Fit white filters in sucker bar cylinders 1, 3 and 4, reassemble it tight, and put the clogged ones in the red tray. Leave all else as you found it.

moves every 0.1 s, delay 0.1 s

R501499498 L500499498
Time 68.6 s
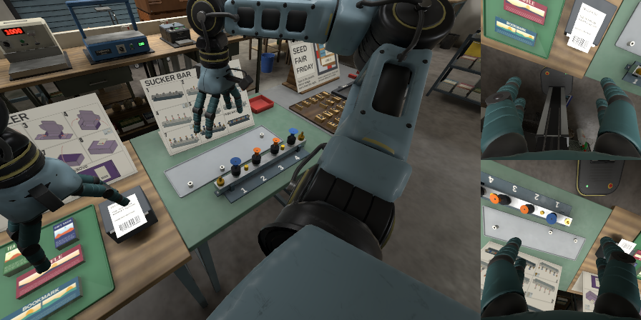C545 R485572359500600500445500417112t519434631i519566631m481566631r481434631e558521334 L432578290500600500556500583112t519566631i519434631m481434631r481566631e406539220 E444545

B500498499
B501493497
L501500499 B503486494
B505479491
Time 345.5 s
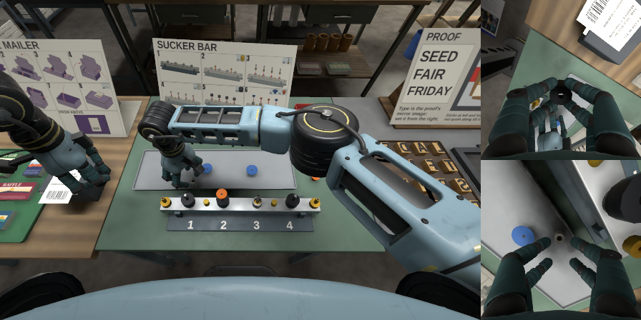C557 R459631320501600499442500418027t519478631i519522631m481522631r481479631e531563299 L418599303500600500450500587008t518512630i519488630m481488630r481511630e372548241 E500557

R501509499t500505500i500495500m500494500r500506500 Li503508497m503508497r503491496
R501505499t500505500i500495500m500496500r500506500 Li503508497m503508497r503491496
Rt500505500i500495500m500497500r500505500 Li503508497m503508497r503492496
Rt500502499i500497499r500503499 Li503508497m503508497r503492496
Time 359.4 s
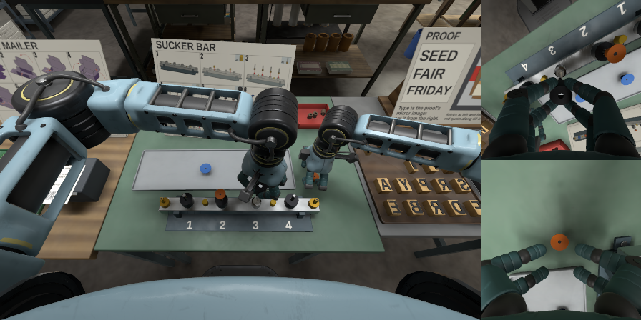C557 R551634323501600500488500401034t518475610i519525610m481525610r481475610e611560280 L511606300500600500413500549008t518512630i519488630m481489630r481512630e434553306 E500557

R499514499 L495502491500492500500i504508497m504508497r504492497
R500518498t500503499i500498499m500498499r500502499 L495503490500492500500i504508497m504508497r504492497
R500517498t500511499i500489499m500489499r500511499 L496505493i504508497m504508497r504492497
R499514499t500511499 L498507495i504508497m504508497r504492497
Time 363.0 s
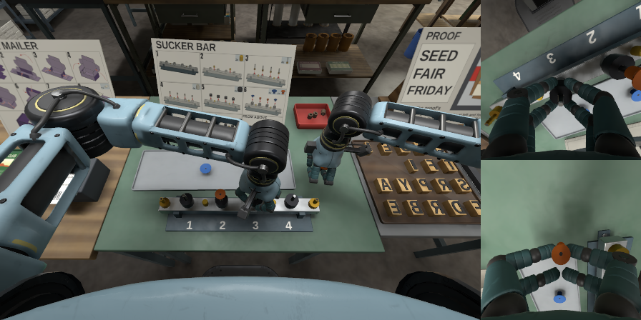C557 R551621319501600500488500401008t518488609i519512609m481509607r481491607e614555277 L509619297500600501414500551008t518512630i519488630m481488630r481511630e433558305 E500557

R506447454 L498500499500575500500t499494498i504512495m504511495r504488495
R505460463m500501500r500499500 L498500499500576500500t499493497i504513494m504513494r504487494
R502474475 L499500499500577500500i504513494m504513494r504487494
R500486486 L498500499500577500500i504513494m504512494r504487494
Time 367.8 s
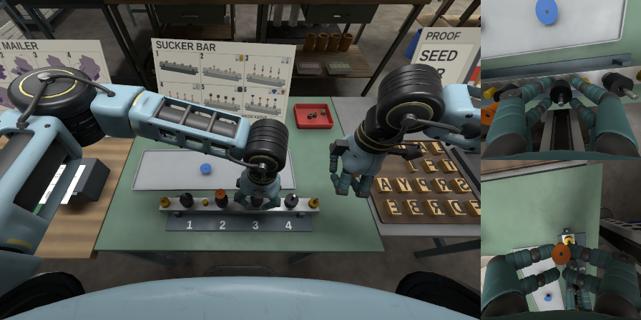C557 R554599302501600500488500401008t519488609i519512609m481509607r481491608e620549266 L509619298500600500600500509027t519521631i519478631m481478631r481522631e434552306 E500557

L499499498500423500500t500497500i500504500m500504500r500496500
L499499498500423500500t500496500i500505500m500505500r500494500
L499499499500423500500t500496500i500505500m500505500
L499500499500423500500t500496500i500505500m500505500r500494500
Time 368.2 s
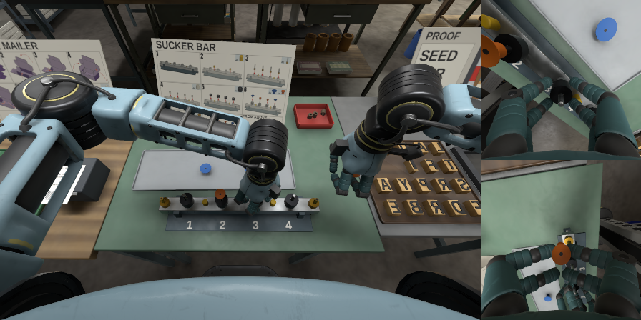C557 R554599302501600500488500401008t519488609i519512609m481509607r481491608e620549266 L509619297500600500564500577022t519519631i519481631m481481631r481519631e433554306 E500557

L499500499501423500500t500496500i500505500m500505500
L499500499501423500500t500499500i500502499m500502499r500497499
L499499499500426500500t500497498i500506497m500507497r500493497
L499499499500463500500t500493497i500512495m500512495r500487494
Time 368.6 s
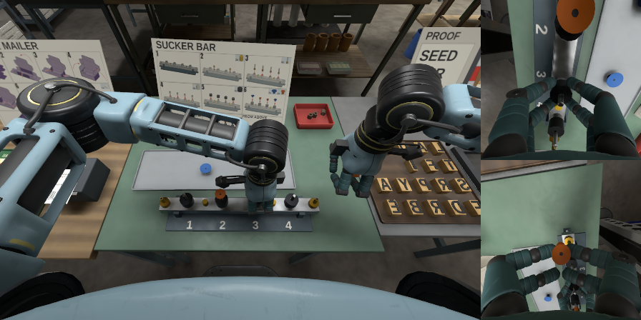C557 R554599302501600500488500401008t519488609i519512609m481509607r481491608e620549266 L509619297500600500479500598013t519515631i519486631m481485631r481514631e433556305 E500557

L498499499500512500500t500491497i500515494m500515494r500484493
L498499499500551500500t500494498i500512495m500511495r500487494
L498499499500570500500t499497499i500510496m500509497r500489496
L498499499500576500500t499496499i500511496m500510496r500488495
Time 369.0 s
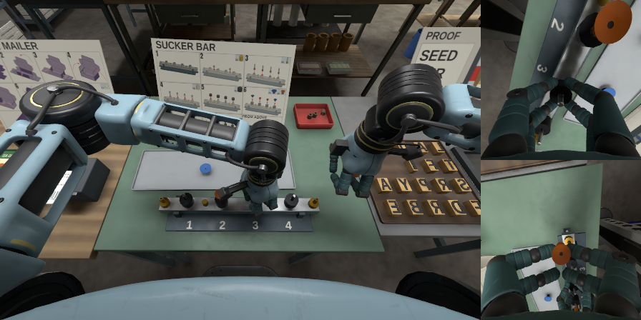C557 R554599302501600500488500401008t519488609i519512609m481509607r481491608e620549266 L509619297500600500479500598008t519512629i519488630m481489630r481512630e433556305 E500557

L498499499500578500500t499495498i500513494m500512495r500486494
L499499499500577500500t500494497i500514494r500485493
L499499499500577500500
L499499499500577500500t500494498
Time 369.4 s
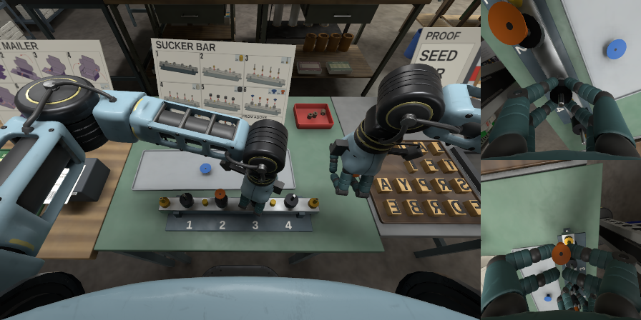C557 R554599302501600500488500401008t519488609i519512609m481509607r481491608e620549266 L509619297500600500554500584007t519512629i519488630m481489630r481512630e433554306 E500557

L499499499500577500500
L499499499500577500500
L499499499500577500500
L499499499500577500500
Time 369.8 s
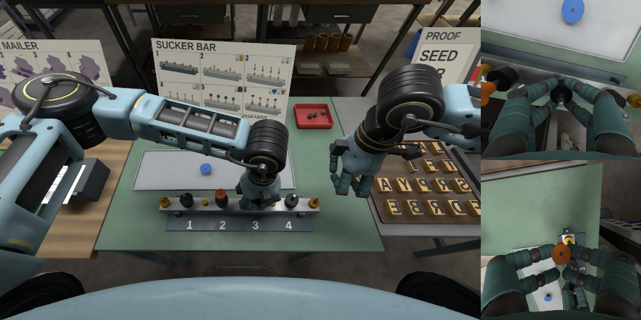C557 R554599302501600500488500401008t519488609i519512609m481509607r481491608e620549266 L509619297500600500599500510007t519512629i519489630m481489630r481512630e434553306 E500557

L499499499500578500500
L499499499500578500500
L499499499499577500500
L499499499499577500500
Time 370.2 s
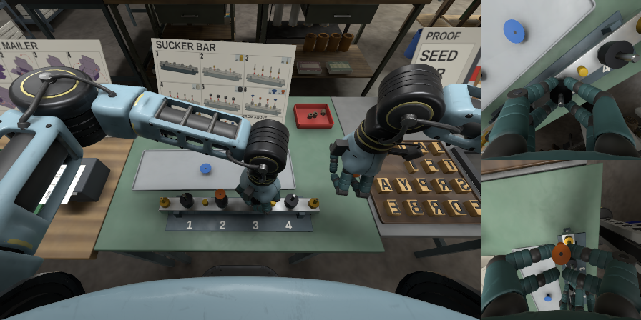C557 R554599302501600500488500401008t519488609i519512609m481509607r481491608e620549266 L509619297499600500570500428007t519512629i519489630m481489630r481511630e434551306 E500557

L499499499500577500500
L499499499500577500500
L499499498500577500500
L499499498500577500500
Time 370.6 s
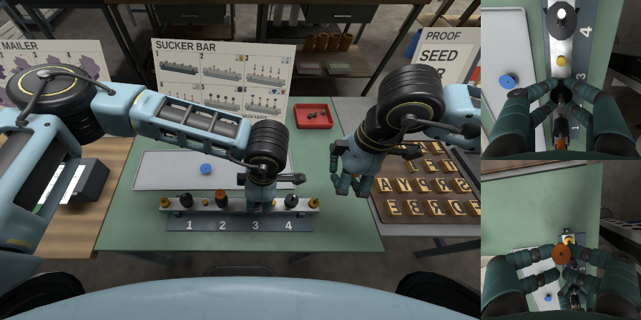C557 R554599302501600500488500401008t519488609i519512609m481509607r481491608e620549266 L509619297500600500487500401007t519512629i519489630m481489630r481511630e434550306 E500557

L499499498500577500500t499495498i500511495m500510496r500488495
L499499499500577500500t500498499i500505498m500504498r500495498
L498499499500576501500t500501500i500499500m500499500r500501500
L498499499500557501500t500503500i500497500m500497500r500503500
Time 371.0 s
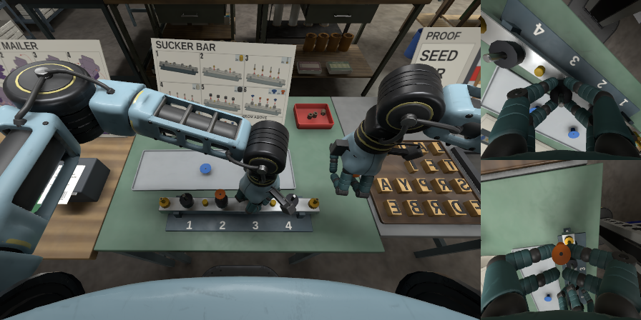C557 R554599302501600500488500401008t519488609i519512609m481509607r481491608e620549266 L509619297500600500415500448008t519512629i519488630m481489630r481512630e434549306 E500557

L499499499500533501500t500505500i500496500m500496500r500504500
L499499499500513500500t499508501i500494500m500492500r500508500
Rt500502500i501496497 Lt499509501i500493500m500491500r500508500
Lt499505502m500491501r500506501
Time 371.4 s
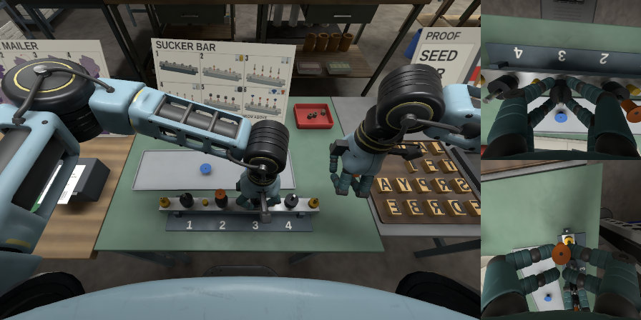C557 R554599302501600500488500401008t519488609i519512609m481509607r481491608e620549266 L509619298500600500400500496017t519517630i519483630m481484630r481516630e435549306 E500557

Lt500502501i500497501m500496501
Ri501497498m500501500r500499500 L499499499500490500500m500500501
Rt500501499m500501501 L499499499500467500500
Ri501498499r500499501 L499500499500445500500e500499500
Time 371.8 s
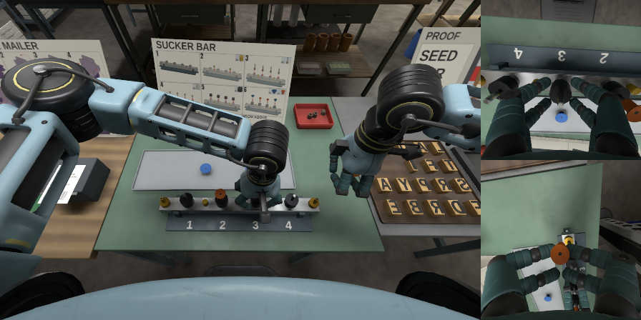C557 R554599302501600500488500401007t519488610i519512609m481509607r481491608e620549266 L509619298500600500400500494028t519522631i519478631m481477631r481522631e435549306 E500557

Rm500501501r500499501 L499500499500431500500
Rt500502499 L499500499500425500500
Rm500500499r500500499 L499499499501423500500
Rt500503498r500501499 L499499499501423500500
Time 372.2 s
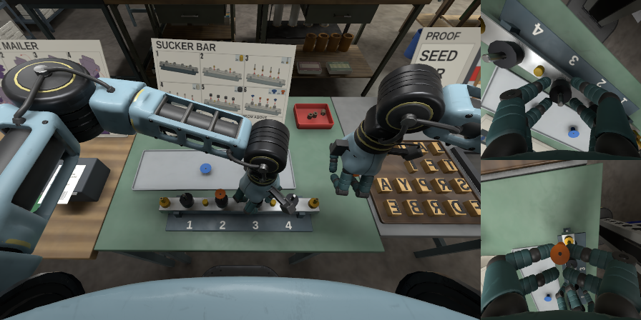C557 R554599302501600500488500401008t519488610i519512609m481510608r481490608e620549266 L509619297499600500436499423028t519522631i519478631m481479631r481522631e435549306 E500557

L499500499501423499500
Ri501497498m500499500 L499500499500423499500
Ri501496498 L499500499500423499500
Ri501496498m500499500 L499499499500423500500
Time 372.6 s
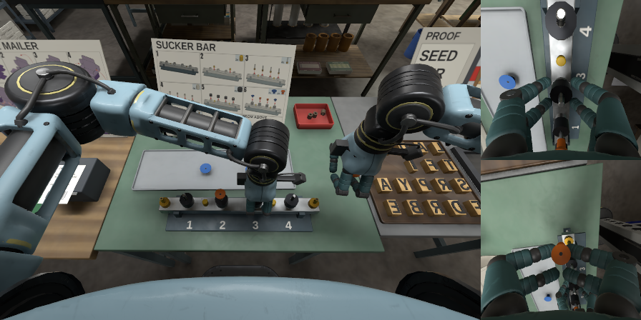C557 R554599302501600500488500401008t519488609i519512609m481510607r481491608e620549266 L509619298499600500509500400028t519522631i519478631m481479631r481522631e434550306 E500557

Ri501496498 L499499499501423500500
Ri501497498 L499499499501423500500
Ri501497498 L499500499501423500500
Rt500502499i501497498m500501500 L499500499500423500500e499501500
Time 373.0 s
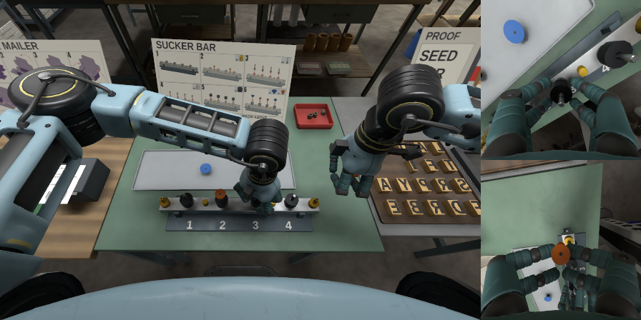C557 R554599302501600500488500401008t519488609i519512609m481509607r481491607e620549266 L509619298500600500584500445028t519522631i519478631m481479631r481522631e434552306 E500557

Ri501497498 L499500498500423500500
Ri501498498 L499500498500423500500
L499500498500423500500
L499500499500423500500t500495500i500506500m500505500r500494500
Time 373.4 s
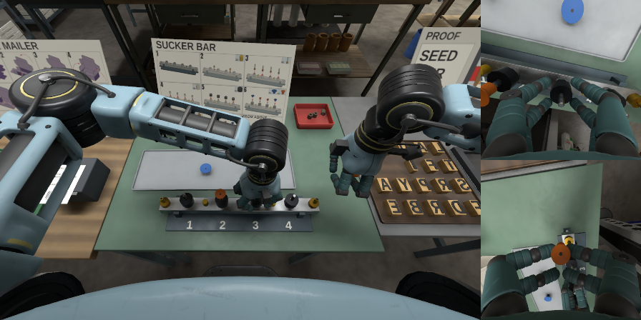C557 R554599302501600500488500401008t519488609i519512609m481510607r481491607e620549266 L509619297500600499595500532028t519522631i519478631m481479631r481522631e434552306 E500557

Ri501496499m500499500 L499499499501423500500
Ri501496498 L499499499501423500500t500495500m500505500r500494500
Ri501496498 L499499499501423500500t500495500i500505500m500505500r500494500
Ri501497498 L499500499500423500500t500497499i500505498m500505498r500495498
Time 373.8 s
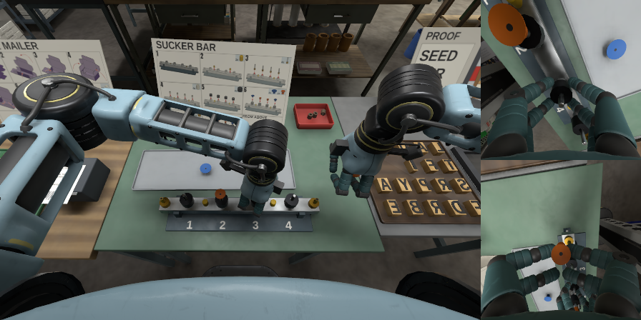C557 R554599302501600500488500401008t519488609i519512609m481509607r481491607e620549266 L509619297500600500534500594018t519517631i519483631m481483631r481517631e433554306 E500557

Ri501497498 L499500499500423499500t500495497i500510496m500509496r500490496
Ri501497498 L499500499500442500500t500492496i500514494m500514494r500486494
Ri501497498m500501500 L499499499500488500500i500513494m500513494r500487494
Ri501498499 L498499499500533500500t500493498i500513495m500512495r500487494
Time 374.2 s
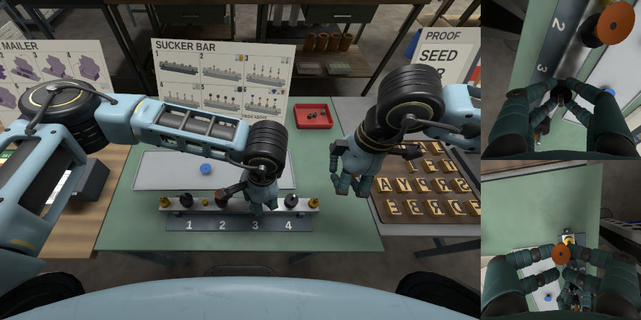C557 R554599302501600500488500401008t519488609i519512609m481509607r481491607e620549266 L509619297500600500452500588009t519513629i519488630m481487630r481512630e433556305 E500557

Ri501498499 L498499499500562500500t499495498i500511495m500510496r500488495
Ri501498499 L498499499500573500500t499495499i500512495m500511496r500487495
Ri501497498 L498499499500577500500t499494498i500513494r500487494
Ri501497498 L499499499500578500500
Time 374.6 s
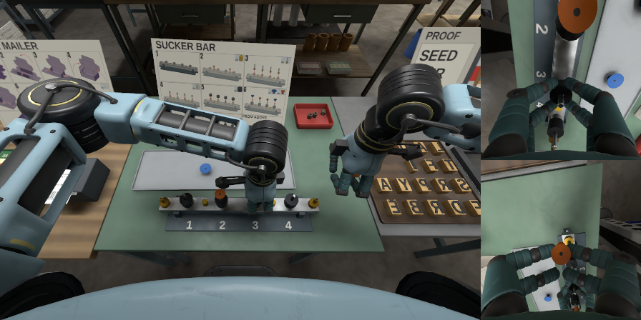C557 R554599302501600500488500401008t519488609i519512609m481510607r481491607e620549266 L509619297500600500512500599007t519512629i519488630m481488629r481512630e433555305 E500557

Ri501497498m500499500 L499499499500578500500
Ri501497498 L499499499500577500500
Ri501497498 L499499499500577500500
Ri501497498 L499499499500577500500
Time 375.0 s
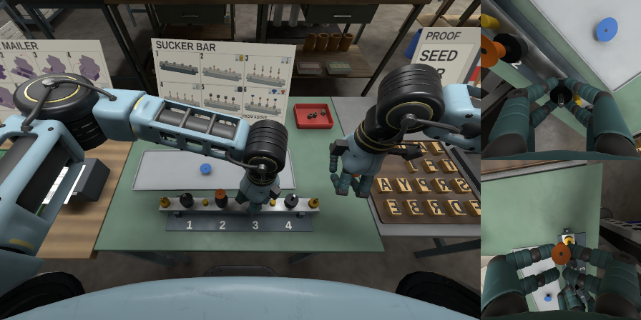C557 R554599302501600500488500401008t519488609i519512609m481509607r481491607e620549266 L509619297500600500585500552007t519511629i519489630m481489630r481512630e434553306 E500557

L499499499500577500500
Ri501497498m500501500 L499499499500577500500
L499499499500577500500
Ri501497499 L499499499500577500500
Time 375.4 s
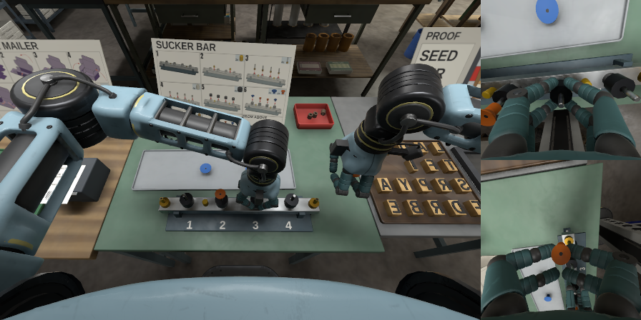C557 R554599302501600500488500401008t519488609i519512609m481509607r481491607e620549266 L509619297500600500597500477007t519511629i519489630m481489630r481512630e434552306 E500557

Ri501497499 L499499499500577500500
L499499499500577500500
Ri501497498m500499500 L499499499500577500500
Ri501497498 L499499499500577500500
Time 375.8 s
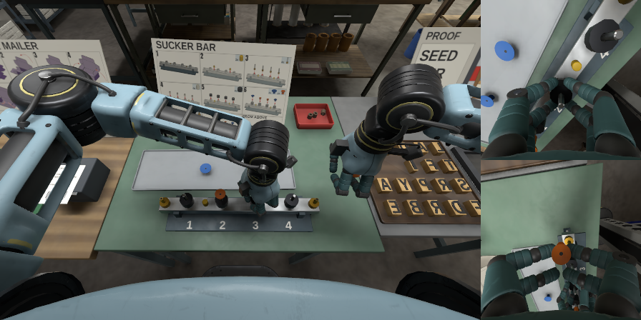C557 R554599302501600500488500401008t519488609i519512610m481510607r481491607e620549266 L509619297500600500542500409007t519511629i519489630m481489630r481512630e434551306 E500557

Ri501497498 L499499499500577500500
Ri501497498 L498499499500577500500
Ri501497498m500501500 L498499499500578500500
Ri501497498 L498499499500578501500t500497499i500508497m500507497r500492497
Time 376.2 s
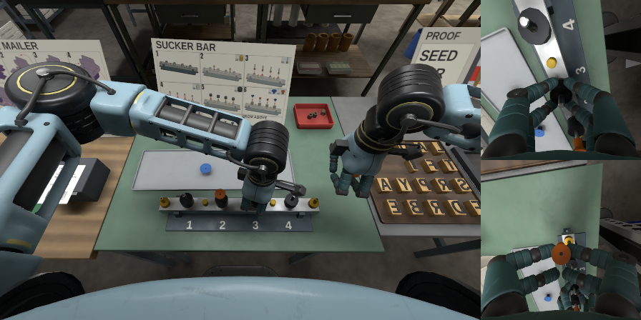C557 R554599302501600500488500401008t519488609i519512609m481509607r481491607e620549266 L509619297500600500446500416007t519511629i519489630m481489630r481512630e434550306 E500557

Ri501498499 L498499499500577501500t500499500i500501500m500501500r500499500
Ri501498498 L499499499500568501500t500502500i500498500m500498500r500502500
Ri501497498 L499499499500545500500t500504500i500497500m500496500r500504500
Ri501497498m500499500 Lt500507500i500494500m500494500r500506500
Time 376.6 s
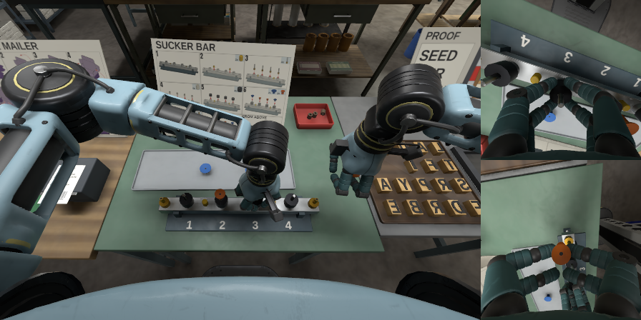C557 R554599302501600500488500401008t519488609i519513609m481510607r481491607e620549266 L509619297500600501403500477009t519512630i519487630m481487630r481513631e434549306 E500557

Rt500502498i501496498 Lt499509501i500493500m500492500r500508500
Ri501496498 Lt499508502i500493501m500492501
Ri501497498 Lt499504501m500495501r500503500
Ri501496498 L499499499500498500500t500501501i500498501m500498501
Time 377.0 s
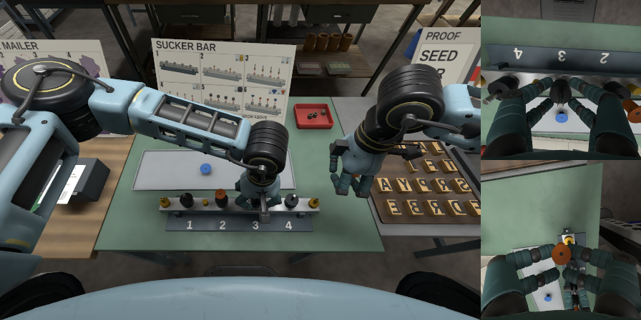C557 R554599302501600500488500401008t519489609i519512609m481509607r481491607e620549266 L509619297500600501400500496027t519522631i519479631m481479630r481521630e435549306 E500557

Ri501496498 L499500499500480500500
Ri501496498r500501500 L499500499500456500500r500500501
Rt500503499i501496498 L499500499500436500500
Ri501496498 L499499499500427500500e500501501
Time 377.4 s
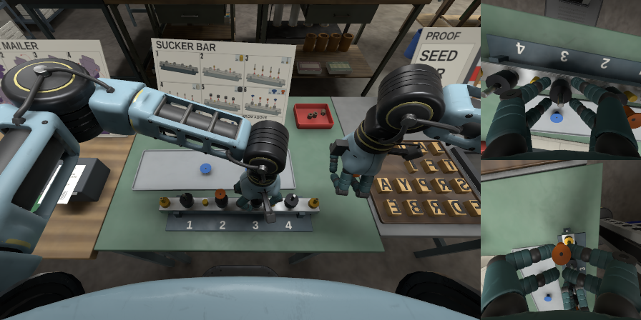C557 R554599302501600500488500401007t519489608i519512609m481509607r481491607e620549266 L509619298500600500403500477028t519522631i519478631m481478631r481521631e435549306 E500557

L499499499500424500500
Rt500502499i501497498 L499499499500423500500
Rt500501499i501498498m500501500r500499500 L499500499501423500500
Ri501498499m500501501r500498501 L499500499501423500500
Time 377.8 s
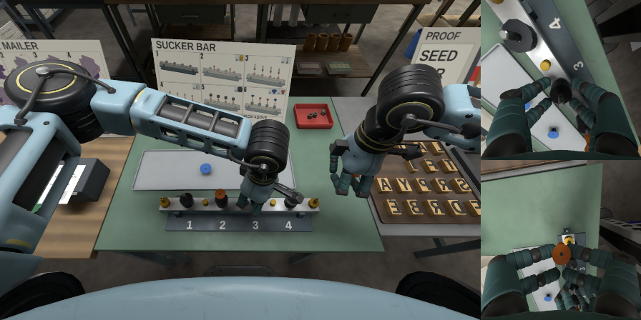C557 R554599302501600500488500401007t519489609i519512609m481509607r481491607e620549266 L509619298499600500465499406028t519522631i519478631m481478631r481521631e435550306 E500557

Ri501498499 L499500499501423499500
Ri501497499r500499500 L499500499500423499500
Rt500502499i501496498m500499499r500501499 L498499499500423499500
Ri501496498 L498499499500423500500e498500500
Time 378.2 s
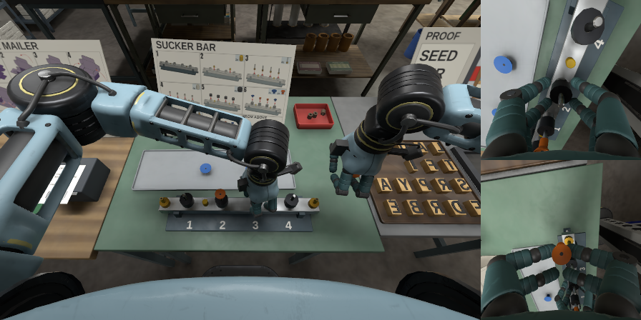C557 R554599302501600500488500401008t519488609i519513609m481510608r481490608e620549266 L509619297500600499542500409028t519522631i519478631m481478631r481521631e434551306 E500557

Ri501496498 L499499499501423500500
Ri501496498 L499500499501423500500
Ri501496498 L500500499500423500500
Ri501497498 L499500499500423500500
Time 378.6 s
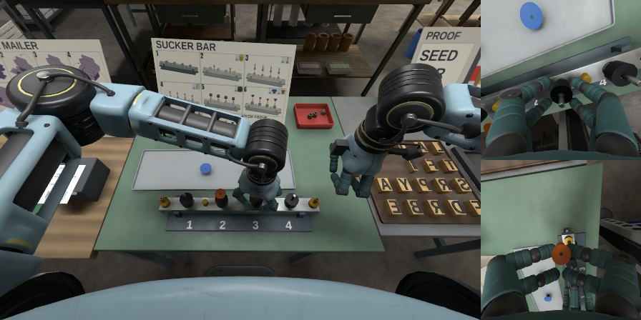C557 R554599302501600500488500401008t519488609i519512609m481509607r481491607e620549266 L509619298500600500597500476028t519522631i519478631m481478631r481521631e434551306 E500557

Ri501497498 L499500499500423500500
Ri501497498 L499500498500423500500t500496500i500505500m500504500r500496500
Ri501497498 L499499498500423500500t500494500i500506500m500505500r500494500
Ri501497498 L499499499500423500500t500494500i500506500m500505500
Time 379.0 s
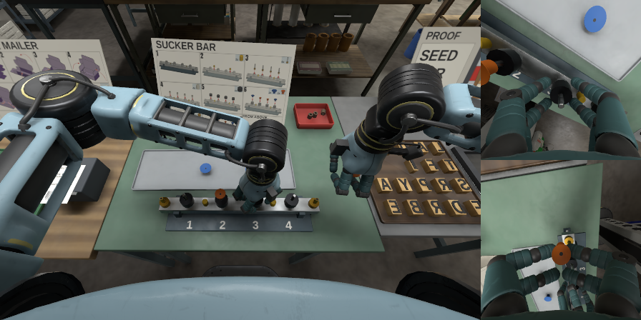C557 R554599302501600500488500401008t519488609i519512609m481509607r481491607e620549266 L509619297501600500572500569024t519520631i519480631m481479631r481520631e433553306 E500557

L499499499500423500500t500494500i500506500m500505500r500494500
Ri501497498m500501500 L499500499500423500500m500505500
Ri501497498r500499500 L499500499500423500500t500497499i500505498m500504499r500495498
Ri501497498 L499500499500426500500t500494497i500509496m500509496r500490496
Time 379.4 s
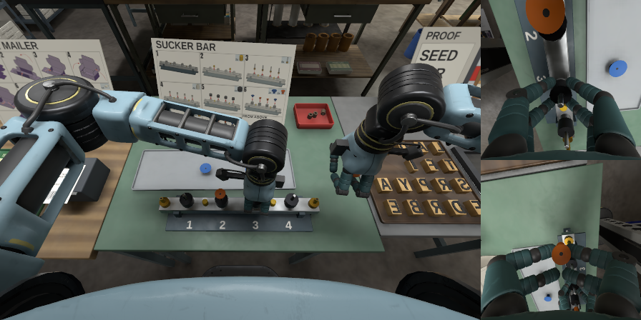C557 R554599302501600500488500401008t519488609i519512609m481509607r481491607e620549266 L509619297501600500490500600012t519514632i519486632m481484631r481514632e433556305 E500557

Ri501497498 L499500499500463500500i500510495m500510495r500490495
Ri501496498m500499500r500501500 L499499499500512500500i500508496m500508496r500492496
Rt500503498i501496497 L499499499500551500500t500493497i500512495m500511496r500487495
Ri501496497 L499499499500570500500t500492497i500515494m500513495r500485494
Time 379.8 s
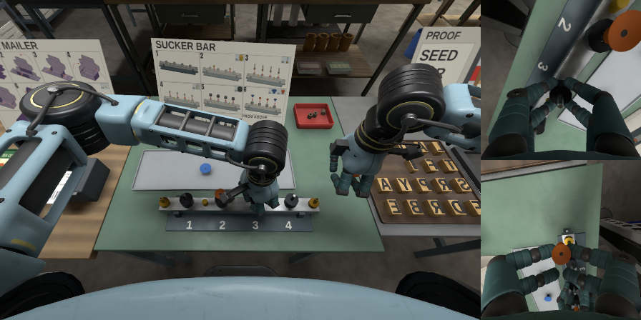C557 R554599302501600500488500401008t519488609i519512609m481510607r481490607e620549266 L509619297500600500453500588008t519512630i519488630m481487630r481512630e433557305 E500557

Ri501496498 L499499499500575500500
Rt500502499i501496498 L499499499500577500500t499492497m500513495
Ri501497498 L498499499500577500500i500514494
Ri501497498r500499500 L498499499500577500500t499493497i500513494m500511495r500487494
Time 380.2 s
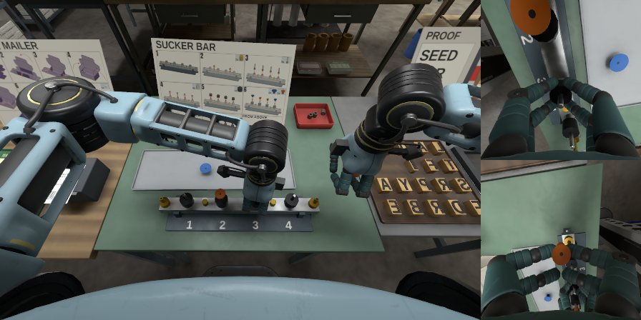C557 R554599302501600500488500401007t519489609i519512609m481509607r481491607e620549266 L509619297500600500544500590006t519510630i519489630m481488630r481511630e434554306 E500557

Ri501497498m500501500 L499499499500577500500t499494498i500512495m500511496r500488495
Ri501497498 L499499499500577500500i500511495m500510496
Ri501497498 L499499499500577500500m500509496r500489495e501491501
Ri501497498e500498500 L498499499500577499500t499495498i500510496m500509497r500489496
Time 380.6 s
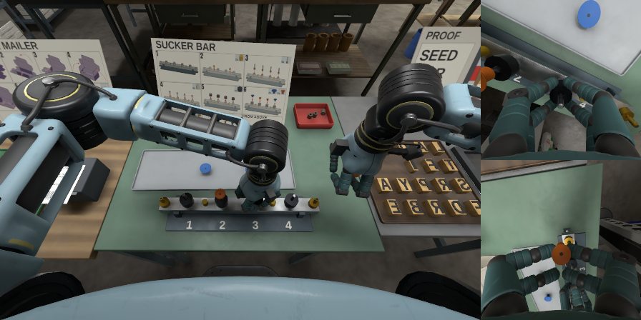C557 R554599302501600500488500401007t519489609i519512609m481510607r481491607e620549266 L509619297500600499598500521006t519511630i519489630m481488630r481512630e434552306 E500557

Ri501496498m500499500r500501500 L499499499500577500500i500509496m500508497r500490496
Ri501496498 L499499499500578500500t499496498m500507497r500491496
Ri501496497 L499499499500578500500i500508497
Ri501496497 L498499499500577500500t500496499r500491497
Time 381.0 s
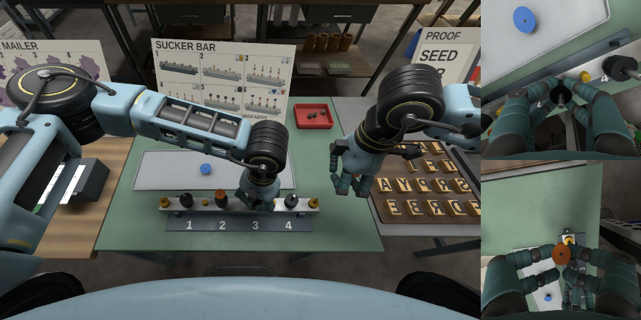C557 R554599302501600500488500401007t519489609i519512609m481509607r481491607e620548266 L509620297499600500584500446007t519511630i519488630m481488630r481512631e435550306 E500557

Ri501497498 L498499499500577500500t500495498i500509496m500508497r500490496
Ri501497498r500499500 L499499499500577500500t500494498i500510496m500509497r500489496
Ri501497498m500501500 L499499499499577500500m500508497
Ri501497499m500501501r500499501 L499499499499577500500t499495498i500509496r500490496
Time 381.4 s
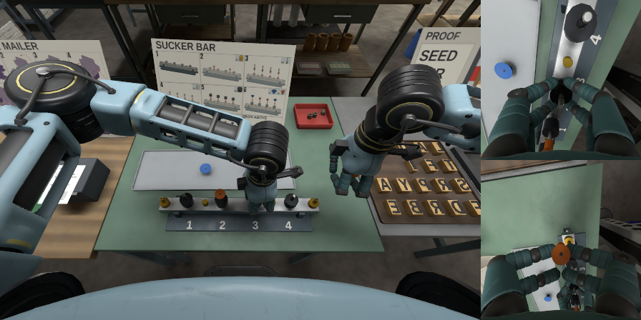C557 R554599302501600500488500401007t519489609i519512609m481509607r481491607e620548266 L509620297499600500499500400007t520511630i519488630m481488630r481512631e435549306 E500557

Ri501497499 L499499499500577500500m500507497r500491496
Ri501497498 L499499499500577500500t499496499i500508497
Ri501497498 L498499499500577500500t499499500i500505498m500504499r500495498
Ri501497498 L498499499500576500500t499505501i500498500m500497500r500502500
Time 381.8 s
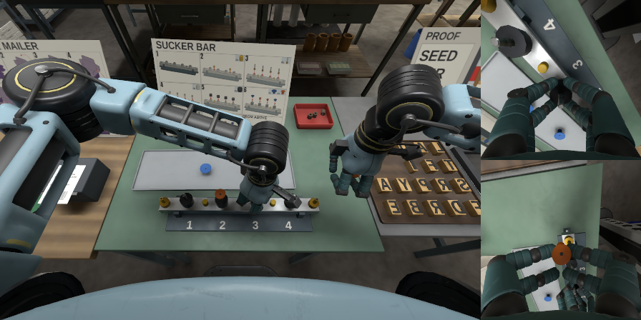C557 R554599302501600500488500401008t519489609i519512609m481510608r481490608e620548266 L509620297500600500428500430007t519511630i519488630m481488630r481512631e435549306 E500557

Ri501497498 L499499499500557500500t499509501i500492501m500492501r500508501
Ri501497498 L499499499500533500500t499510501i500491501m500491501r500509501
Ri501497498 Lt500509500i500492500m500491500r500509500
Ri501497498 Lt500504500m500495500r500504500
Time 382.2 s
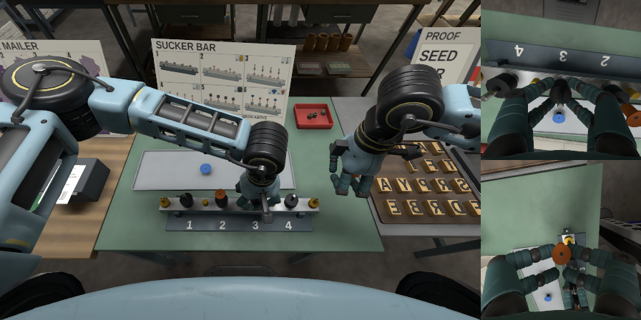C557 R554599302501600500488500401008t519489609i519512609m481510608r481490608e620548266 L509620297500600500400500493021t518519631i519482631m481482631r481518631e435548306 E500557

Lt500501500i500498500m500499500
Lt500499500
L499500499500491500500i500501500
L499500499500468500500
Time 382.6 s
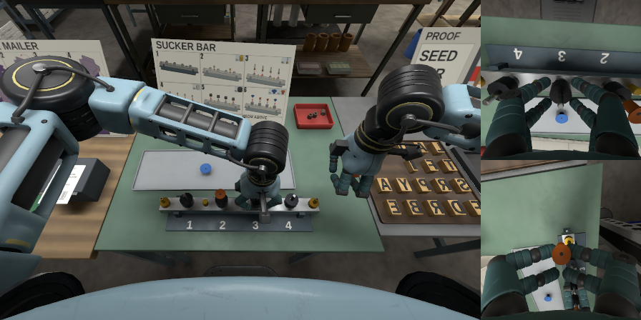C557 R554599302501600500488500401008t519489609i519512609m481510608r481490608e620548266 L509619297500600500400500496029t518522631i519478631m481478631r481522631e435548306 E500557

Rt500501500i501497498 L499500499500445500500
Ri501497498 L499499499500430500500
Ri501497498 L499499499501425500500
Ri501497498 L499499499501424500500
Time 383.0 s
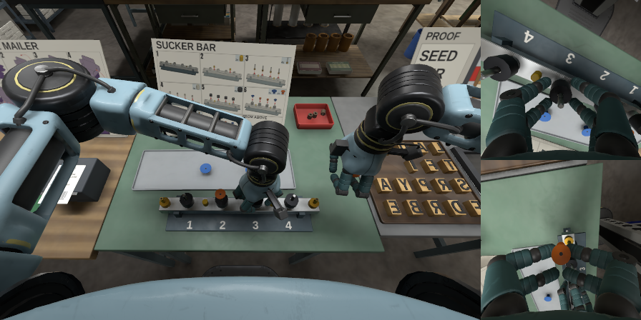C557 R554599302501600500488500401008t519488609i519512609m481510608r481490608e620548266 L509620297499600500414499448028t519522631i519478631m481479631r481522631e435549306 E500557

Ri501498499 L499500499501424500500
Ri501498499m500501500r500499500 L499500499500424499500
Ri501498499 L499500499500423499500
Ri501498499 L499499499500423499500
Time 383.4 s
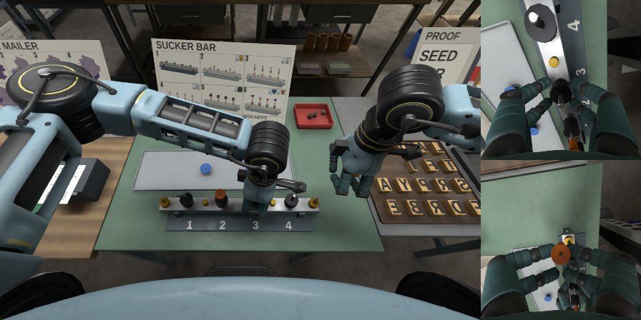C557 R554599302501600500488500401008t519488610i519512609m481510608r481490608e620548266 L509620298499600500486500401028t519522631i519478631m481479631r481522631e435550306 E500557

Rt500502499i501497498 L498499499500423500500
Ri501497498m500499500r500501500 L499499499501424500500e499502500
Rt500502498i501496497r500501499 L499500499501424500500
Ri501497497m500499499 L499500499501424500500
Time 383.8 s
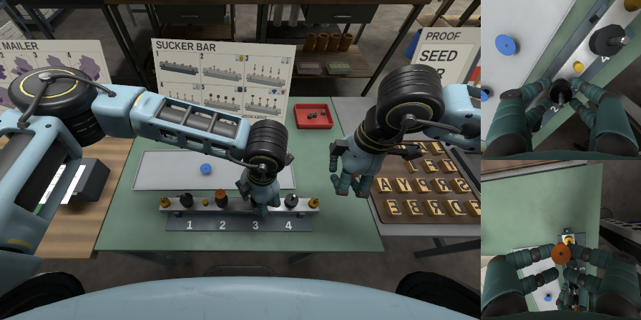C557 R554599302501600500488500401008t519488610i519512609m481510608r481489608e620548266 L509619297500600499569499427028t519522631i519478631m481479631r481522631e434552306 E500557

Ri501497498 L499500499500424500500
Ri501497499r500501500 L499500499500423500500
Rt500503498i501496498m500499499r500502499 L499500499500423500500e499502500
Ri501495497m500498499 L499499499500423500500
